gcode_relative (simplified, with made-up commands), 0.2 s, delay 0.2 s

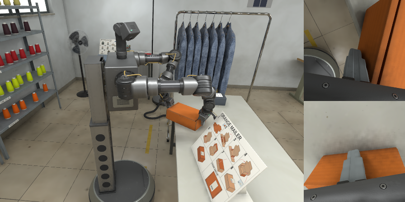R 604 -80 38, 5 26 -96, -77 -61 -20, 0. L 414 138 36, 38 7 -92, 64 -74 21, 0. Base. Camera 53 -1151 795, 14 88 -45, 99 -15 2

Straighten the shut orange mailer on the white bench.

T1 G91 G1 X-0.6 Y0.6 Z-0.4
T2 G91 G1 X0.3 Y-1.0 Z-0.1
